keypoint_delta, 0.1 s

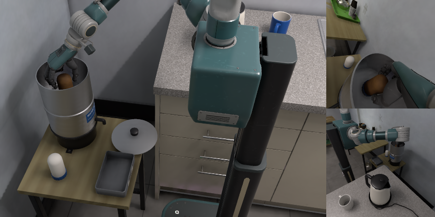R -333 899 983, 0 100 0, -89 0 -46, 56, tips 15 11 124, 23 82 126, 6 82 126, -10 40 66, -21 39 60. Base. Camera 1189, 1 72 69, 100 -2 0

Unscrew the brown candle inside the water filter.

R500500500511501484489501517t500500500i500500500m500500500r500500500l501500499 B500500500
